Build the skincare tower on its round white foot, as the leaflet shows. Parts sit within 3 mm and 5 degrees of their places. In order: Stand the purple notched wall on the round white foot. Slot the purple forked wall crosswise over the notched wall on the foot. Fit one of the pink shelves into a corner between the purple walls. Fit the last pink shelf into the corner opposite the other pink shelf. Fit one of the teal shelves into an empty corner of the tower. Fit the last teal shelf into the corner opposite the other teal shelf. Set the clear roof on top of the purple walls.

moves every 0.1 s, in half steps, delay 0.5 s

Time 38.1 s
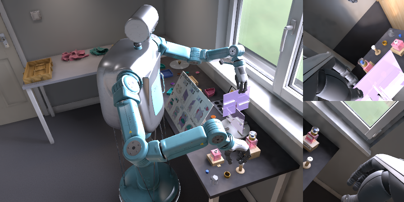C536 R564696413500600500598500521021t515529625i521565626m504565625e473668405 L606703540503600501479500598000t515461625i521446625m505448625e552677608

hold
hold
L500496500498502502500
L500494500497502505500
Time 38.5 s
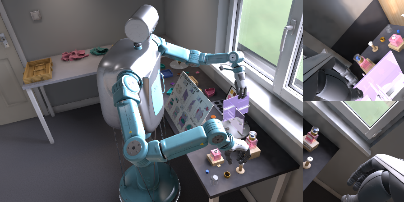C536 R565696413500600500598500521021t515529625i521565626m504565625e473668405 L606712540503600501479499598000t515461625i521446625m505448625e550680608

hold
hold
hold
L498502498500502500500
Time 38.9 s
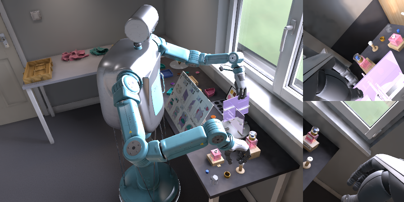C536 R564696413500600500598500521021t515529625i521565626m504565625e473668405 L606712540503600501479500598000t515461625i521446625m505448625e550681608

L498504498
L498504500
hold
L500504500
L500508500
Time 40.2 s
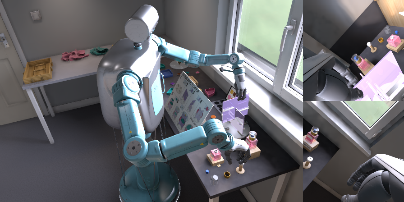C536 R564696413500600500598500521021t515529625i521565626m504565625e473668405 L606714540502600500481500598000t515461625i521446625m505448625e549681607

L518528506498500509500
L513528505t500487496m500506497
L509530504499498504500
L504530501
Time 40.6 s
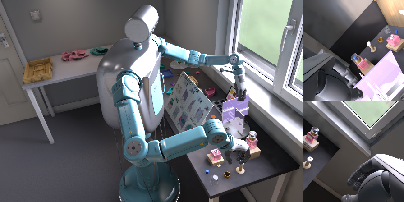C536 R564696413500600500598500521021t515529625i521565626m504565625e473668405 L606715540500600500481500598000t515461625i521446625m505448625e549682607

L502530500500500500500
L500526500
L500522500
L500518500
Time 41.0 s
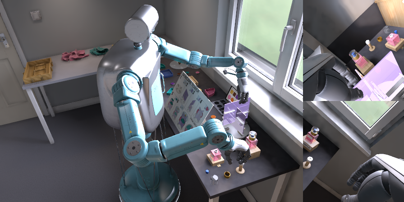C536 R565696413500600500598500521021t515529625i521565626m504565625e473668405 L610722541494600498481501598000t515461625i521446625m505448625e550681603

L500518500
L500518500
L500516500
L500508500
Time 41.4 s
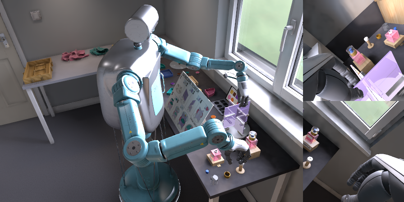C536 R564696413500600500598500521021t515529625i521565626m504565625e473668405 L610728541493600498481501598000t515461625i521446625m504448625e550682601

L500502500
hold
hold
Lt500493498i500504499m500503499
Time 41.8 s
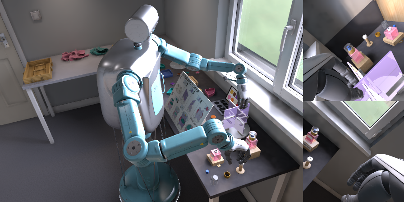C536 R564696413500600500598500521021t515529625i521565626m504565625e473668405 L610732542493600498481501598000t515461625i521446625m504448625e549683600

Lt499500500i500501500m500501500
Lt500501500i500499500m500499500
Lt500502500i500498500m500498500
Lt500502500i500497500m500497500
Lt500502500i500497500m500497500
Lt500508500i500492500m500492500
Lt500507499i500494500m500492500
Lt500505499
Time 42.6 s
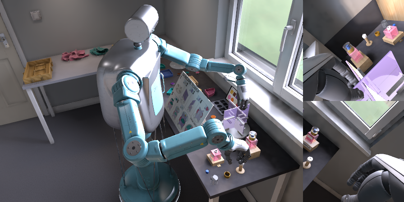C536 R564696413500600500598500521021t515529625i521565626m504565625e473668405 L610733541493600498481501598002t515462625i521445626m504447626e549684599

hold
hold
hold
L500492500
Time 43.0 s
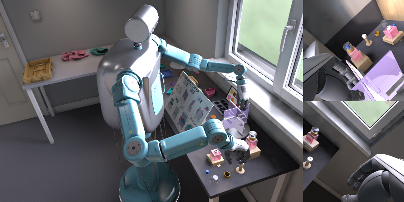C536 R564696413500600500598500521021t515529625i521565626m504565625e473668405 L610733542493600498481501598012t515467625i521439626m504441626e549684599

L500480500
L500468500
L500462500
L500462500
L500466500
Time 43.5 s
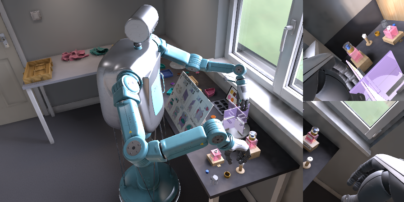C536 R564696413500600500598500521021t515529625i521565626m504565625e473668405 L610733541493600498481501598018t515470624i521437626m504437626e549684599

L500476500
L500488500
hold
hold
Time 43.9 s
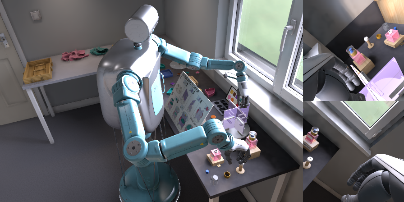C536 R564696413500600500598500521021t515529625i521565626m504565625e473668405 L610726541494600498481501598018t515470624i521437626m504436626e550682601

hold
L498500517500494500500
L498500537500486500500
L497500560502476498500
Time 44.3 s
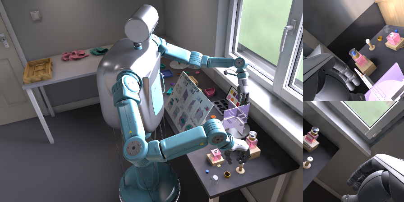C536 R564696413500600500598500521021t515529625i521565626m504565625e473668405 L610722541493600498480501598018t515470624i521437626m504436626e551681602

L494500575502468498500
L493500588502464498500
L494500594502462498500e458506585
L495500589502464498500
L495502577502468498500
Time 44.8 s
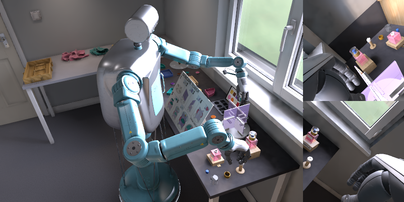C536 R564696413500600500598500521021t515529625i521565626m504565625e473668405 L610722545494600498476501597018t515470624i521437626m504436626e549682606

L496502556502476498500
L499500539502484500500
L500500520502492500500
hold
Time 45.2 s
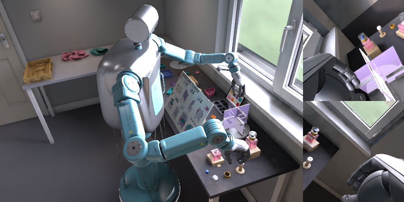C536 R564696413500600500598500521021t515529625i521565626m504565625e473668405 L609722563497600498452500588018t515470624i521437626m504436626e541685622

L500500500500500500500
hold
B499501500
B496507500
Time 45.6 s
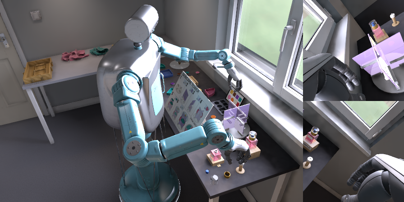C536 R564696413500600500598500521021t515529625i521565626m504565625e473668405 L608722576498600498436500577018t515470624i521437626m504436626e535685633

B490518501
B482531501
B476541501
L497500505 B472548501
B471550501
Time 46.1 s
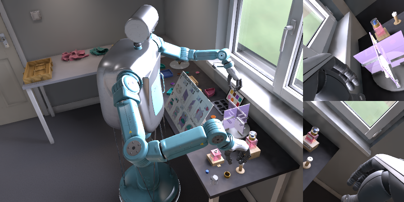C536 R564696413500600500598500521021t515529625i521565626m504565625e473668405 L608722577499600498435500576018t515470624i521437626m504436626e534685633

B472548501
B475542502
B480534501
B487523501
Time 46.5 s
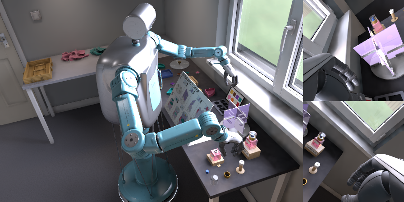C536 R561696427500600500598500521021t515529625i521565626m504565625e469668419 L604722591499600499435500576018t515470624i521437626m504436626e530685647

B494510500
hold
hold
hold
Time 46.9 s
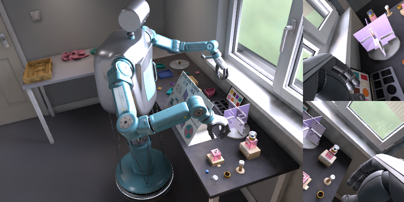C536 R554696451500600499598500522021t515529625i521565626m504565625e462668442 L596722615499600498435501576018t515470624i521437626m504436626e522685671

hold
hold
hold
L485512507500498500500t500501500i500499500m500499500
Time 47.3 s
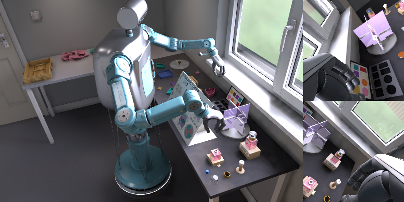C536 R551696458500600499598500522021t515529625i521565626m504565625e460668449 L594722622499600498435501576018t515470624i521437626m504436626e520685678

L469526517500496500500t500502500i500498500m500498500
L451542529500494500500
L440554535500492500500
L441570539502488500500
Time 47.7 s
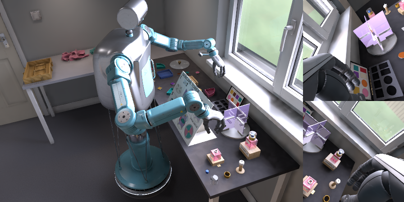C536 R552696457500600500598500522021t515529625i521565626m504565625e460668449 L594722621499600498435500576018t515470624i521437626m504436626e520685677

L454580543502486500500
L490588537500486500500
L527590529500488500500
L553580519502488500500
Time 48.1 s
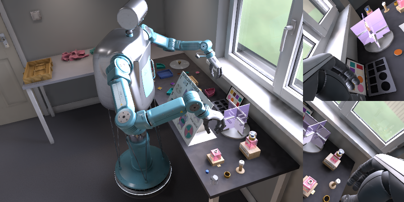C536 R552696457500600500598500522021t515529625i521565626m504565625e460668449 L588727625499600499433500574021t515471624i521435626m504435626e514686682

L564564511502490498500
L553546507502492498500
L536530505
L519514502
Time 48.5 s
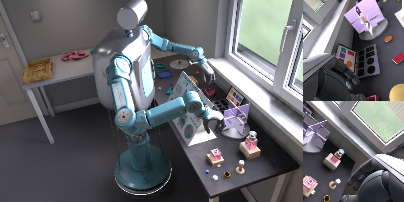C536 R551696457500600500598500522021t515529625i521565626m504565625e460668449 L579744633499600499426500567022t515472624i521435626m504435626e502689688

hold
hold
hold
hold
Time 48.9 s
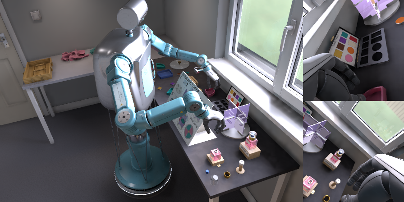C536 R552696457500600500598500522021t515529625i521565626m504565625e460668449 L591758636500600499421500562022t515472624i521435626m504435626e508695679

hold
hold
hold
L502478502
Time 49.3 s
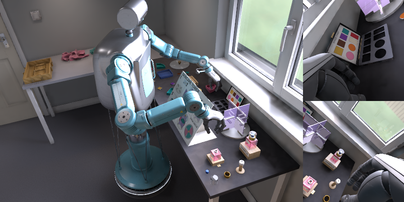C536 R551696457500600500598500522021t515529625i521565626m504565625e460668449 L593760637500600500421500561022t515472624i521435626m504435626e510695676

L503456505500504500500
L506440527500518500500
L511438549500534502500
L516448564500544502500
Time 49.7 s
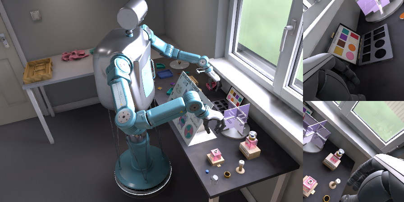C536 R552696457500600500598500522021t515529625i521565626m504565625e460668449 L593760637500600500421500561022t515472624i521435626m504435626e510695676

L516462564500548500500
L518470555498538498500
L520478543498522498500
L517484529498508498500m498500499
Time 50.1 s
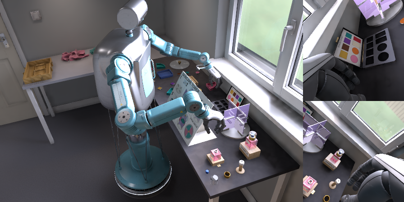C536 R551696457500600500598500522021t515529625i521565626m504565625e460668449 L594752639500600500425500566022t515472624i521435626m504435626e510692680

hold
L514490515498492500500
Lm497502500
Lm497503500
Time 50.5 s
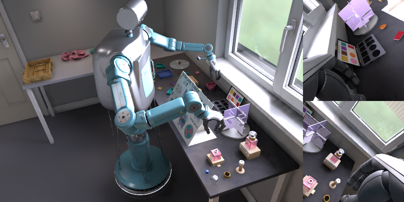C536 R551696457500600500598500522021t515529625i521565626m504565625e460668449 L595744650500600501451499587022t515472624i521435626m506434626e517686680

L511492514t500503500i500497500m496500500
L498498509t500509500i500491500m496493499
L485506505496488499500m496492499
L476520503497482497500m496493499
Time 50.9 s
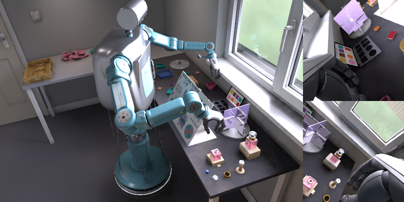C536 R551696457500600500598500522021t515529625i521565626m504565625e460668449 L595743652500600502458498591023t515472624i521435626m506433625e519684679

L476534501501474494500m497495500
L487544505504464489500m499498500
L499548513507458484500m502501501
L505548513509458484500m503502501
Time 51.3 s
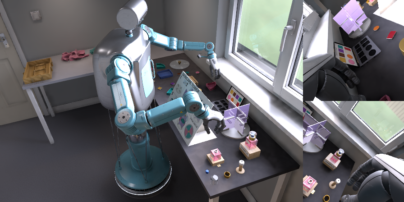C536 R551696457500600500598500522021t515529625i521565626m504565625e460668449 L595744652500600502457498590028t515474624i521432626m505431625e518685680

L506542511511460483500
L506532507510470488500
L505522505507480492500
L503510505503488495500
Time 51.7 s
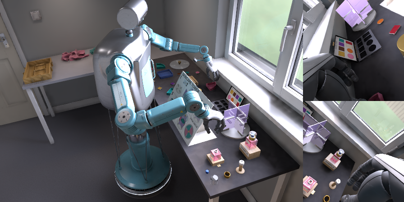C536 R552696457500600500598500522021t515529625i521565626m504565625e460668449 L591750653505600504442500582041t515480624i521426626m501423625e508688686

L500504502
hold
hold
L508512498502504502500
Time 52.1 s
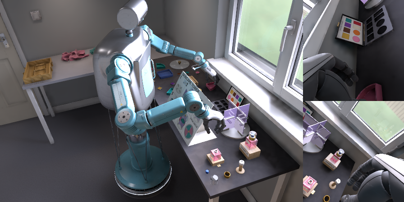C536 R551696457500600500598500522021t515529625i521565626m504565625e460668449 L592759656514598514421502562040t515481624i521426626m504425626e502693685

L516524499505506503500
L516530499505506503500
L512530499502504502500
L504528499500502502500
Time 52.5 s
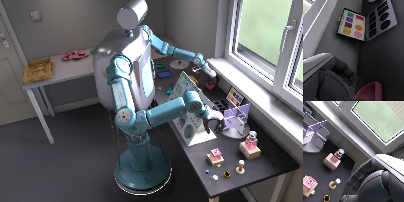C536 R551696457500600500598500522021t515529625i521565626m504565625e460668449 L593760657515598516419503559040t515481624i521426626m504425626e501693685

L496526499498502502500
L485516497493500506500
L474506493490500508500
L467500491490500508500
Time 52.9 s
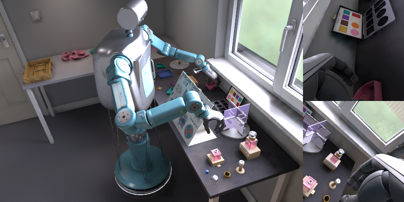C536 R552696457500600500598500522021t515529625i521565626m504565625e460668449 L595764657514597518421500561040t515481624i521426626m504425626e505694682

L465498491488500509500
L465498491488500509500
L465500491488500509500
L470500492490500508500
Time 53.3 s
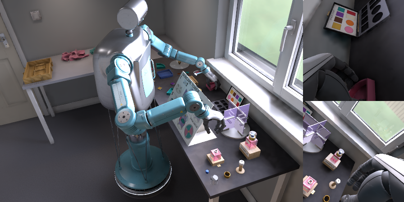C536 R552696457500600500598500522021t515529625i521565626m504565625e460668449 L594769656512598516422500562040t515481624i521426626m504425626e506696679

L474500491490500508500
L482500494
hold
hold
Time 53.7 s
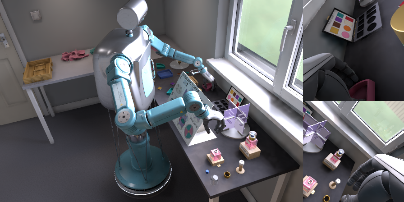C536 R552696457500600500598500522021t515529625i521565626m504565625e460668449 L587769654505600507422500562040t515481624i521426626m504425626e502695683

hold
L509500502500502502500t500495500i500506500m500506500
L517500504500506502500t500490500m500511500
L519500504500506500500t500495500i500506500m500506500
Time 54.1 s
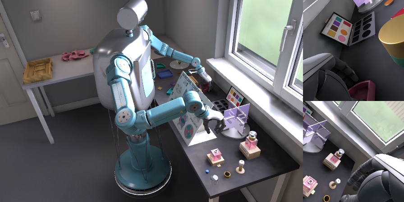C536 R551696457500600500598500522021t515529625i521565626m504565625e460668449 L581769652500600500422500562040t515481624i521426626m504425626e499695685

L517500502500506500500t500496500i500506500m500506500
Lt500501500i500502500m500501500
Lt500496499i500504499m500503499
Lt500499500i500502500m500501500
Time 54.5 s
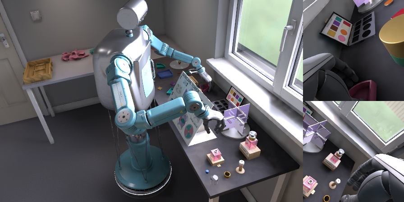C536 R551696457500600500598500522021t515529625i521565626m504565625e460668449 L582769652500600500422499563036t515479624i521428626m504428626e500695685

Lt500496500i500506500m500506500
Lm500505500
Lt500496500i500506500m500506500
Lt500496500i500506500m500506500
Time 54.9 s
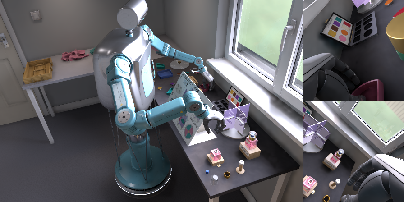C536 R552696457500600500598500522021t515529625i521565626m504565625e460668449 L585769653499600500425499566024t515473624i521434626m504435626e504695682

Lt500496500i500506500m500505500
Lt500496500i500506499m500506499
Lt500496500i500506499m500506499
Lt500496500m500504500
Lt500496500
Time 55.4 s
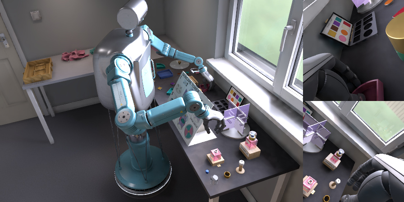C536 R552696457500600500598500522021t515529625i521565626m504565625e460668449 L585769653500600500425499566014t515470624i521440626m504440625e503695682

Lt500498500i500501500
Lt500494498i500503499m501502499
Lt501489496i500507497m501503498
L500494500t501488496
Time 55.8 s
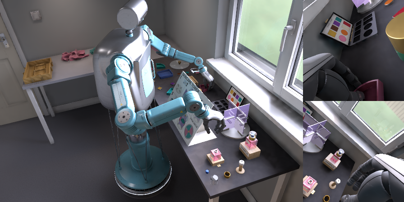C536 R552696457500600500598500522021t515529625i521565626m504565625e460668449 L585769653500600500425499566003t515465624i521447625m504447625e503695682

L502482500t501488496i499508497m500505498
L500472502
L500468500
L500466500
L502462500
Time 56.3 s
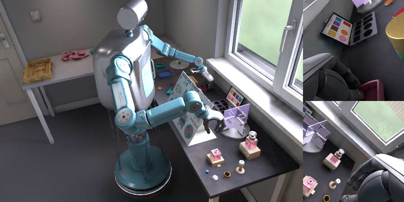C536 R552696457500600500598500522021t515529625i521565626m504565625e460668449 L585768653499600500425499566000t516463624i522449625m505449625e503695683

L500456500
L500444500
L500444500
L500456500
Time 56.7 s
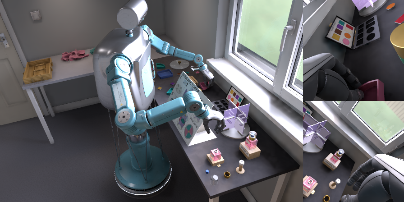C536 R551696457500600500598500522021t515529625i521565626m504565625e460668449 L585763653500600501425499566000t516463624i521449625m504450625e503693685

L500474500
L500488500
hold
hold
